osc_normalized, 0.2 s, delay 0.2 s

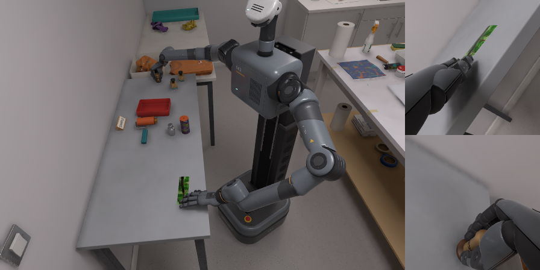R 240 -851 909, 4 1 -100, 72 -69 2, 18, tips 17 26 124, 25 59 125, 6 63 125, -14 43 56. L 506 194 852, 22 -2 -97, -67 72 -17, 28, tips 59 -103 74, 33 -142 96, 6 -153 101, -22 -144 97. Base. Camera 772 718 1873, -35 -63 -69, -84 53 -6

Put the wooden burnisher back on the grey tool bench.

[0.000, 0.000, 0.000, 0.000, 0.000, 0.000, 0.14, 0.000, -0.060, 0.000, 0.007, 0.083, 0.000, 0.000, 0.081, -0.006, 0.000, -0.013, 0.037, 0.000, 0.000, 0.000, 0.000, 0.000, 0.000, 0.72, 0.000, 0.000, 0.000, 0.000, 0.003, 0.011, 0.000, 0.000, 0.000, 0.000, 0.000, 0.000, 0.000, 0.000, 0.000]
